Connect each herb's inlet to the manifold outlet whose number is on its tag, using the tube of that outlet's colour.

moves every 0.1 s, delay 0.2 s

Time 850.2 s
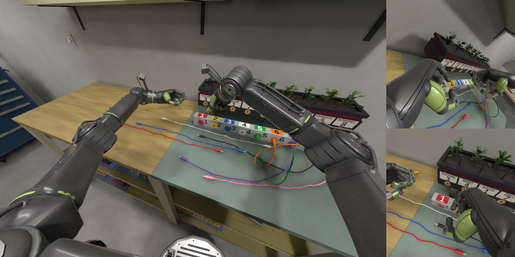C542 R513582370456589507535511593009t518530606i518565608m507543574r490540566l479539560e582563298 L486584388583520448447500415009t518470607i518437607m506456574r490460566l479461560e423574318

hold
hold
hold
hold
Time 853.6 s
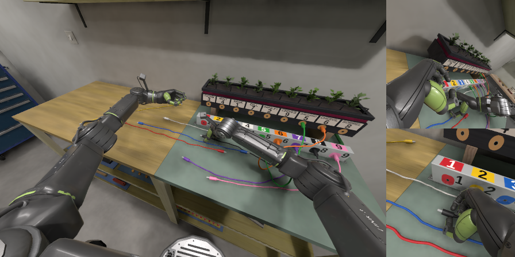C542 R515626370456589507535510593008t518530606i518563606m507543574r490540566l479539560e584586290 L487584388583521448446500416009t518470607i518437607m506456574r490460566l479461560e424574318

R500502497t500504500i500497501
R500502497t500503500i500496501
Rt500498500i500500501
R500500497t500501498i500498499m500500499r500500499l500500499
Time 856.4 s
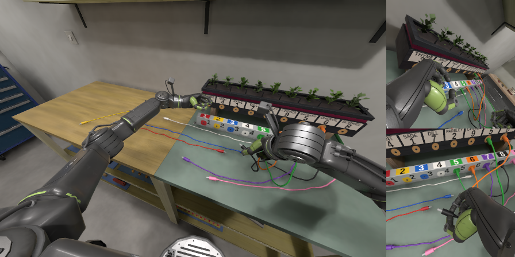C542 R551594322450582527579530553001t518535606i518558608m507545563r490543556l478542551e619574264 L524584376582520447446500416009t518470606i518437607m506456574r490460566l479461560e429580318

R547493485498514504500t500504498i501495497 L549498483
R546493484498514504500 L549498483
R546493484497514504500 L549498483e531496503
R547493486497514504500t500505498 L549499482e533496502
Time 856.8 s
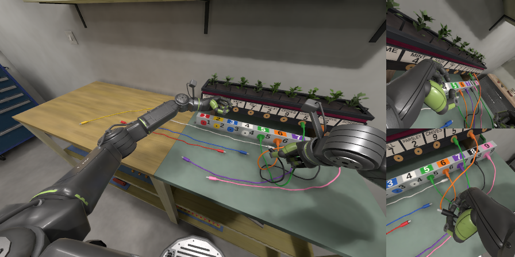C542 R572591316451580535586537535002t518534606i518558608m507545563r490543556l478542551e629568245 L546583369582521447446500416009t518470606i518437607m506456574r490460566l479461560e440581319

R546494488497514503500 L549499483e536496500
R546494489497514503500 L548499484e539496498
R546494492498514504500 L548499483e541495496
R546494496498513504500 L547499483e541493493
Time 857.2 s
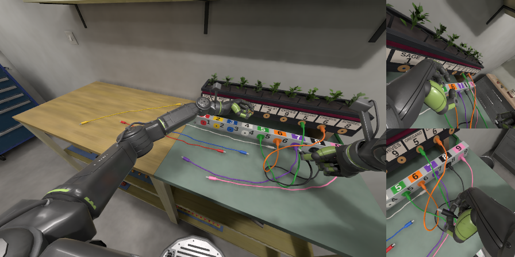C542 R593589311455579541589543514002t518534606i518558608m507545563r490543556l478542551e633560226 L568583362582521447446500416009t518470606i518437607m506456574r490460566l479461560e456579320

R547494501497514503500 L546499483500500500500e543489491
R546496507497514503500 L542498485e542486490
R544497514498514503500i501494497 L533499488e536489489
R542497520498514503500t500507497i501493496 L523499491
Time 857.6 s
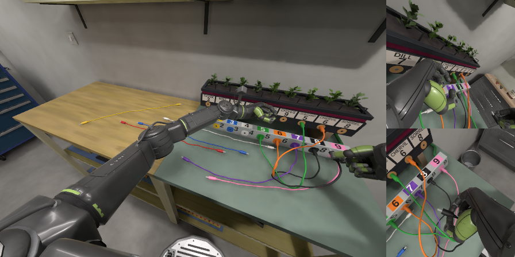C542 R614587312459578547587549494002t518534606i518558608m507545563r490543556l478542551e632557220 L589583355582521447446500416009t518470607i518437607m506456574r490460566l479461560e474575317

R540498526498514503500t501508496i502492495 L511498495
R537501530498514503500t501509496i502491494
R536503531498513503500t501510496i502490494
R536506530498513502500t501511495i502489493
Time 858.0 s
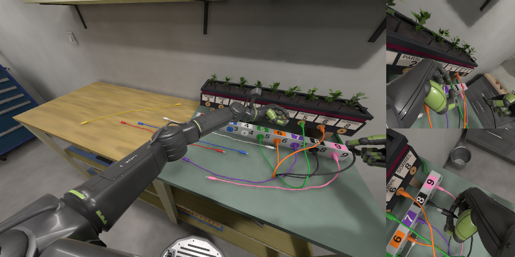C542 R633587323464577552580554475001t518535606i519558608m507545563r490543556l478542551e631562232 L595583353582521447446500416009t518470606i518437607m506456574r490460566l479461560e480573314

R533512527499508501500
R529518523
R520520515
R511518508
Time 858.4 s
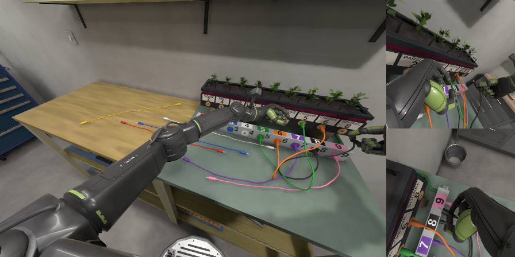C542 R648593335467577554574557464001t518535606i518558608m507545563r490543556l478542551e628566247 L595583353582521447446500416009t518470607i518437607m506456574r490460566l479461560e480573313

R504510503t500509496i502490494
Rt499505498i501493496
R499499499t499504499i501495497
hold
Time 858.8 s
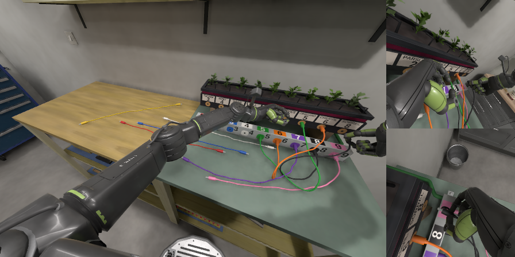C542 R651598338468577554575556465001t518535606i518558608m507545563r490543556l478542551e627567249 L595583353582521447446500416009t518470607i518437607m506456574r490460566l479461560e480573314

hold
Rt500505498
R498498499
R497497499 L497498499
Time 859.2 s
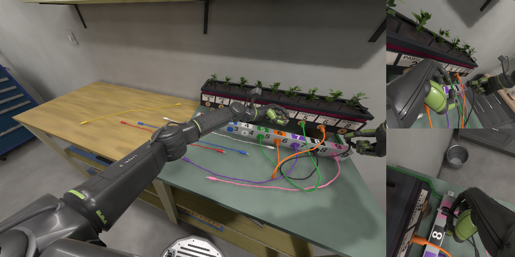C542 R651598338468577555575556465002t517534607i518558608m507545563r490543556l478542551e627567248 L595583353582521447446500416009t518470606i518437607m506456574r490460566l479461560e480573314

hold
hold
hold
R502498507
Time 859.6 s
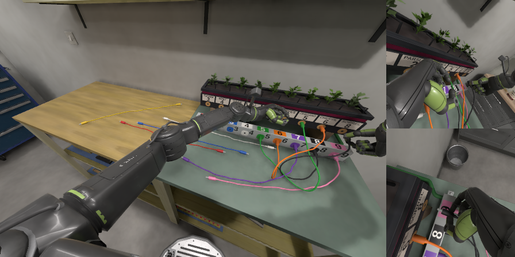C542 R651598338468577555575556465002t517535606i518558608m507545563r490543556l478542551e627567248 L595583353582521447446500416009t518470606i518437607m506456574r490460566l479461560e480573314

R505497514501499499500
R504497515501498499500
R503497512
R502497508
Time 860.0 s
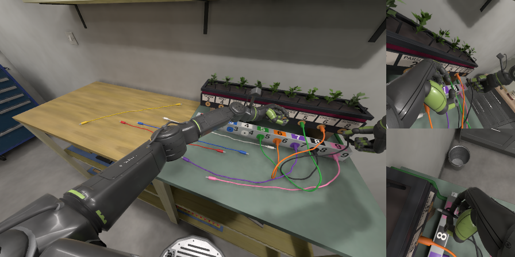C542 R653598343468577555576556466002t517535606i518558608m507545563r490543556l478542551e625567254 L595583353582521447446500416009t518470607i518437607m506456574r490460566l479461560e480573314

R501498504501500500500
R501498503
R500498504t501505498i501494496
Rt502506497i501492495 L498499499
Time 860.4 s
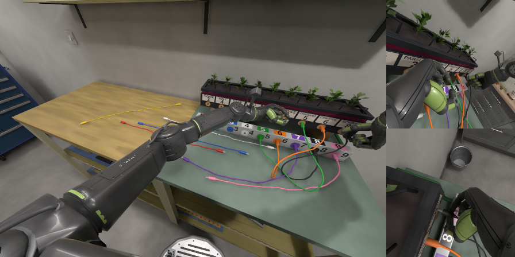C542 R654597346467577555576556467002t516535606i518558608m507545563r490543556l478542551e624566257 L595583353582521447446500416009t518470607i518437607m506456574r490460566l479461560e480573314

R499499501500500499500t502508497i502491495
Rt502509496i502490494
Rt502510496
Rt502511495i502489493e500497500
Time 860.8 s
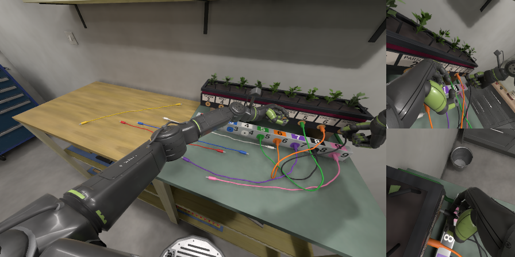C542 R654597346468577555576556467002t517535606i518558608m507545563r490543556l478542551e624566258 L595583353582521447446500416009t518470606i518437607m506456574r490460566l479461560e480573314

R497498495t503511495
R495498489
R493498486t501509496i502490494
R494498487t500505498i501493496
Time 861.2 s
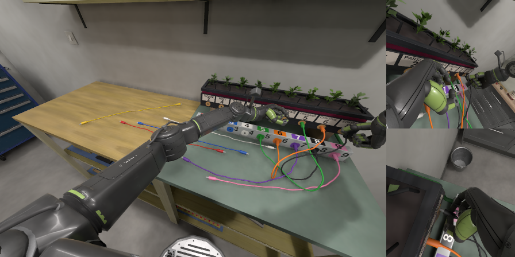C542 R653597344468577555576556467001t518535606i518558607m507545563r490543556l478542551e625566255 L595583353582521447446500416009t518470606i518437607m506456574r490460566l479461560e480573314

R496498492t500504499i501494497
R497498497
hold
Rt500505498
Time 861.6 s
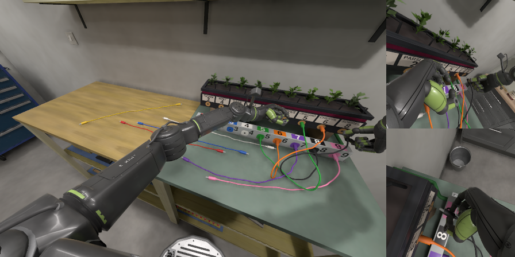C542 R652597341468577555576556467002t518534607i518558608m507545563r490543556l478542551e627567251 L595583353582521447446500416009t518470606i518437607m506456574r490460566l479461560e480573314

hold
R500498501499499501500
R503499506497497502500
R503499509496496502500
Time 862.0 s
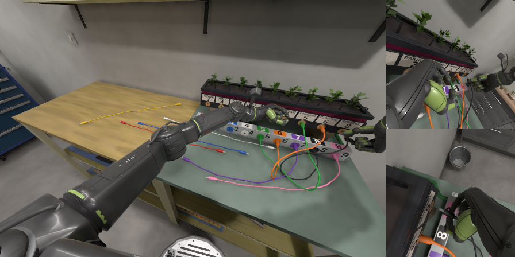C542 R652597342467577554576556467002t518534607i518558608m507545563r490543556l478542551e626566252 L595583353582521447446500416009t518470607i518437607m506456574r490460566l479461560e480573314

R502499508496496501500
R501499505497497501500
R501498503
R501498503
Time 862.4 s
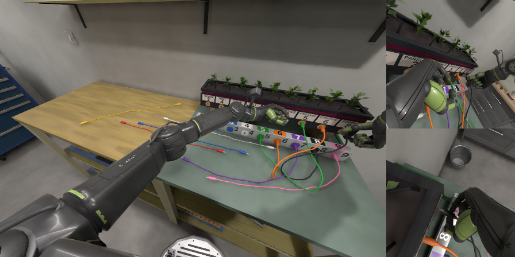C542 R653598345462579548576556468002t518534607i518558608m507545563r490543556l478542551e623564260 L595583353582521447446500416009t518470606i518437607m506456574r490460566l479461560e480573314

R501498503
R500498503
Rt502506498i502493496
Rt503507497i502492495
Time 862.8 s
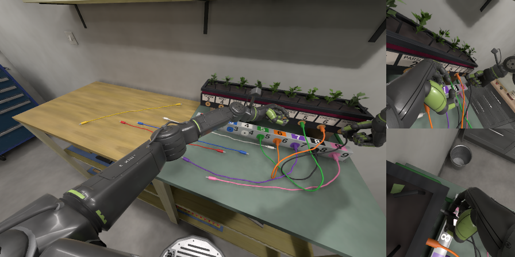C542 R654597347461579548576556468002t517534607i518558608m507545563r490543556l478542551e622563263 L595583353582521447446500416009t518470607i518437607m506456574r490460566l479461560e480573314

Rt502509496i502491494
Rt502510495i501490494
Rt502511494i501489493
hold
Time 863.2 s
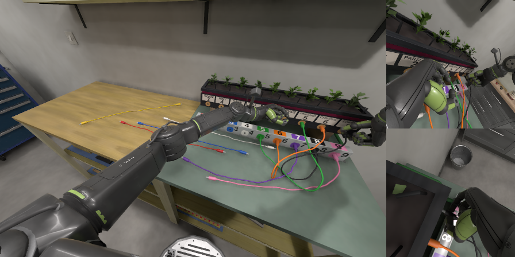C542 R654597347462579548576556468002t517534607i518558607m507545563r490543556l478542551e622563263 L595583353582521447446500416009t518470606i518437607m506456574r490460566l479461560e480573314

Rt502516491i503486490
Rt502512494i503489493
R499498500501500499500i503488493
R499497503503500498500t502514492i501486491
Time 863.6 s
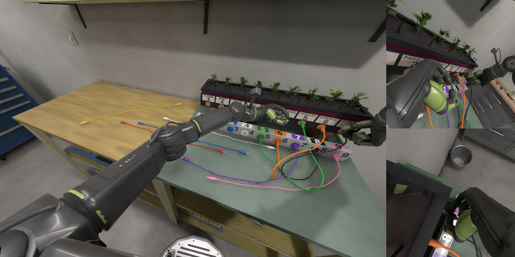C542 R654598347462579548576556468002t517535607i520558608m507545563r490543556l478542551e622563263 L595583353582521447446500416009t518470607i518437607m506456574r490460566l479461560e480573314

R498496506505499498500t503516491i497484489
R498498505505500498500t502514492i498490495
R499498504505500498500t503515491i501486492
R500498504504500498500t501500503i499499503m500499511r500497510l501497509
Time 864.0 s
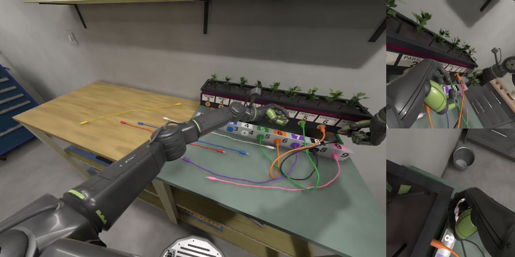C542 R655597349464577552578556471000t517541604i520552605m507545563r490543556l478542551e622564262 L595583353582521447446500416009t518470606i518437607m506456574r490460566l479461560e480573314

R501498504504500498500t501500502i499501502
R499498503504500499500t502509495i501492495m500500508r500498507l501498506
Rt504520486i504482487m500500499r500501499l500501499
R499499499t504520485i504482486r500500497l501500497
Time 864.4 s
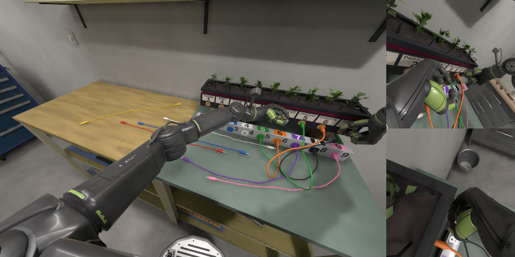C542 R655597351465575557579556475000t517541606i520552607m507544573r490540565l479539559e623565260 L595583353582521447446500416009t518470607i518437607m506456574r490460566l479461560e480573314

Rt503515489i502486490m500500497r500500497l501500497
Rt503511493i502490493m500500497r500500497l501501498
Rt503509494i502492495l500500498
R497498497t502502497i501499498m499500500r500500501l500500501
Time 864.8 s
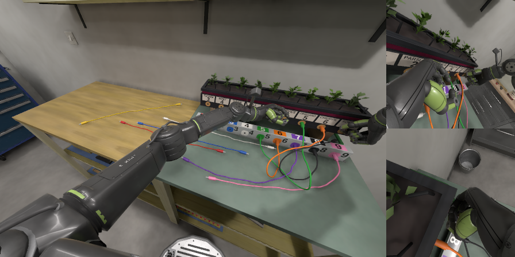C542 R655597351465574557579556475000t516542606i520551607m507544569r490540561l479539555e623566260 L595583353582521447446500416009t518470607i518437607m506456574r490460566l479461560e480573314

Rt501492500i499509500m499500502r500500503l500500503
R498498497t501486501i499515501m500501504r500500504
Rt500487502r500501503l500500503
R498498499t500493501i499508501m500500502r500500502
